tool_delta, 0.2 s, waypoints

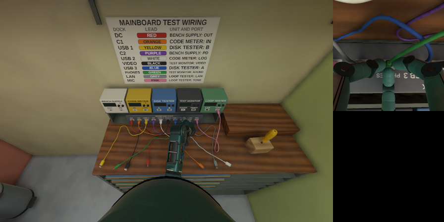R 107 705 494, -4 59 81, -88 -40 24, 7, tips 0 -14 150, 14 8 151, -4 2 146. Base. Head 0 50. Camera 763, 0 77 64, 100 0 0

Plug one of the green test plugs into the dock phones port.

R499500499504499503499t500500500i499500500m500500501 B500500500 E500499
